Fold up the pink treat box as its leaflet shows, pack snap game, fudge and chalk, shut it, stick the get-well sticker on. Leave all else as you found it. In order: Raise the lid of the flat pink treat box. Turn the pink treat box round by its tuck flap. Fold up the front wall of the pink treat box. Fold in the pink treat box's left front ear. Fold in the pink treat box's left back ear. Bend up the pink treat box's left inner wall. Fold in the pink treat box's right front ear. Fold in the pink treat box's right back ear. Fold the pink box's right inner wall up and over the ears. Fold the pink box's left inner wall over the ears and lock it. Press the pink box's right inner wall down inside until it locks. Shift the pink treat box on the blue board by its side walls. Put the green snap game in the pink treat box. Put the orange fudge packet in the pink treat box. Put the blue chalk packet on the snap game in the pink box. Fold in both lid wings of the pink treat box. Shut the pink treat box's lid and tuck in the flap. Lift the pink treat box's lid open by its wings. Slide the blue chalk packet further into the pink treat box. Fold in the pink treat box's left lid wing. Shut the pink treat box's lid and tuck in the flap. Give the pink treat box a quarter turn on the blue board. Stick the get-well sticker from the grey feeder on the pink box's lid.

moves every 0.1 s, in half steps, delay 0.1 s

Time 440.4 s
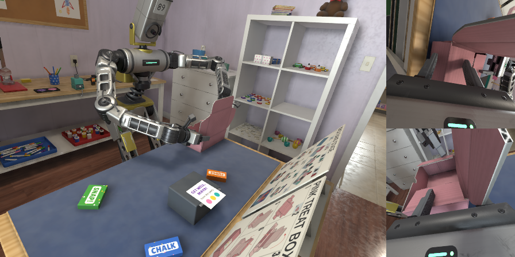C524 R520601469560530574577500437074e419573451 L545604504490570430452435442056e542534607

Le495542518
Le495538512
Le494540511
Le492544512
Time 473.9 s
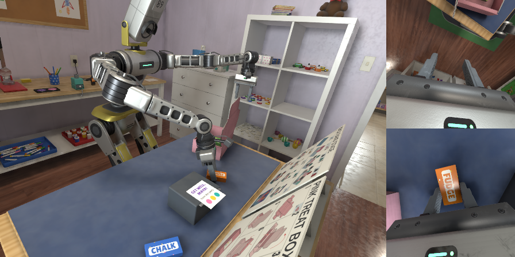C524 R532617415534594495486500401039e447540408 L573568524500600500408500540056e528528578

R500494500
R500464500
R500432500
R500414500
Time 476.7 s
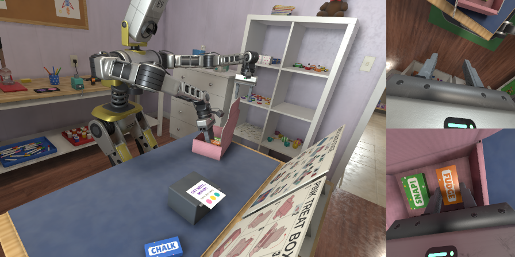C524 R532613466532594486459500409039e467535426 L573568524500600500408500540056e528528578

R499526499
R500508500500500500500
hold
hold
R500450500500500497500
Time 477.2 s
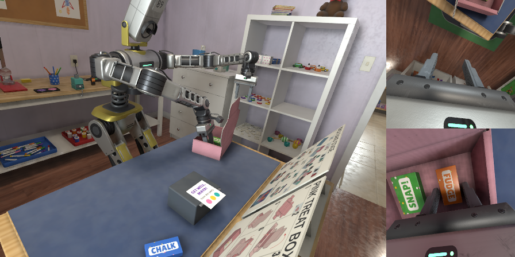C524 R532617466531594486459500409051e468537427 L573568524500600500408500540056e528528578

R499402499499500496500
R495390486497502494500
R488414465497506497503
R478452431499514499500e456464459
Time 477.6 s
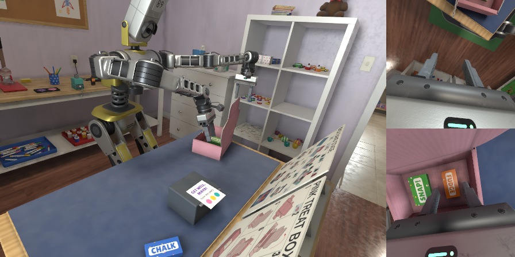C524 R531601465534593485459500409051e465528424 L573568524500600500408500540056e528528578

R469482402500518500505
R462498389500522500500
R462502386499522499506
R462502386497522500500
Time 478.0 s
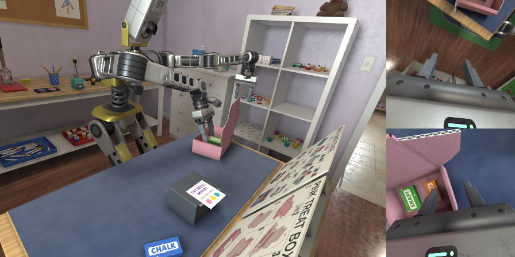C524 R525594447533592480448500415059e453524414 L573568524500600500408500540056e528529577

R464500385497522500506
R462500386499522499500e434500465
R461500385499522499507e436500471
R462500386500522500500e442502477
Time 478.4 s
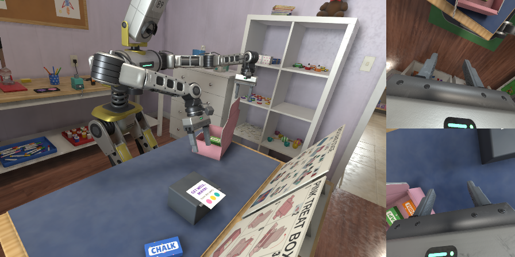C524 R516594419530592473433500426078e435525403 L573568524500600500408500540056e528528578

R462502386499522501506
R462500386497522500500
R461500385499522499506
R462500386499522499500
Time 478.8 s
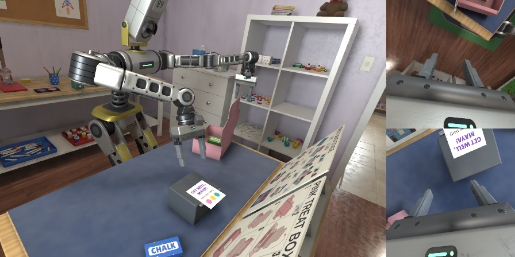C524 R508594394525592468422499437090e424527399 L573568524500600500408500540056e528528578

R462500386499522499506
R462500386497522500500e478504496
R462500386497522500506e485504498
R462500386499522499500e496504498
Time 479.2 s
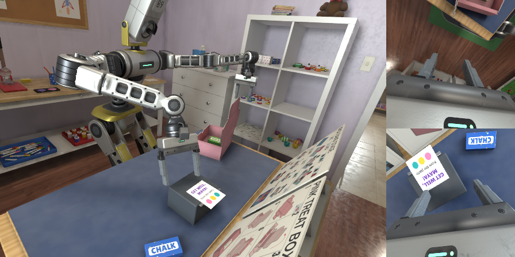C524 R500595372520591465414500449096e419528398 L573568524500600500408500540056e528528578

R464506390499520499508
R477526402499516499500
R489546421497512500500
R497536454
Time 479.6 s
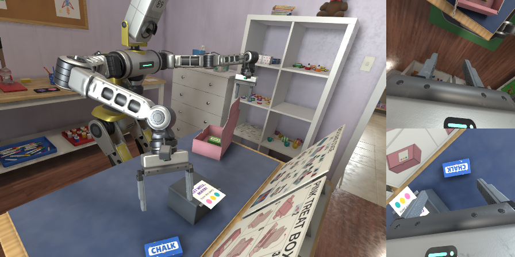C524 R493597349516591462407500462110e420531398 L573568524500600500408500540056e528528578

hold
hold
hold
hold
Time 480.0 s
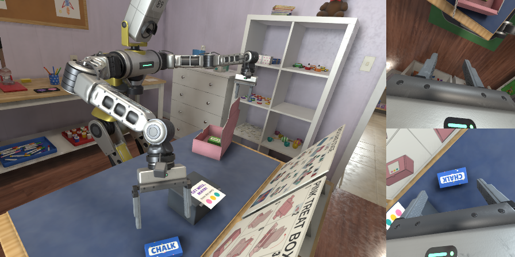C524 R493601343515590460406500465110e423533399 L573568524500600500408500540056e528528578

hold
R502540485500502500500
R503576468500506500500
R508580466
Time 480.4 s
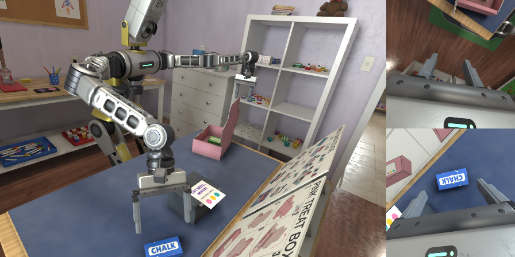C524 R493607341514591460406500466110e425535399 L573568524500600500408500540056e528528577

R507558475
R505532488
hold
hold
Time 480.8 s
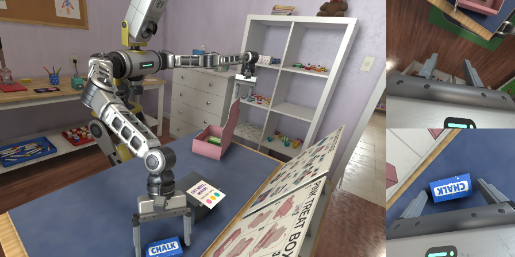C524 R494617337514591460406500467110e434544402 L573568524500600500408500540056e528528578

R500498500500500500472
hold
R500500500
hold
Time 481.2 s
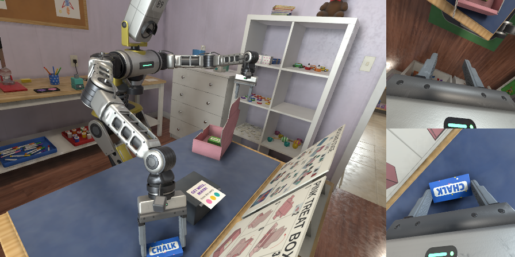C524 R494617337514590460406500467084e434544402 L573568524500600500408500540056e528528578

R500494500
R500466500
R500432500
R499416499
R500416500
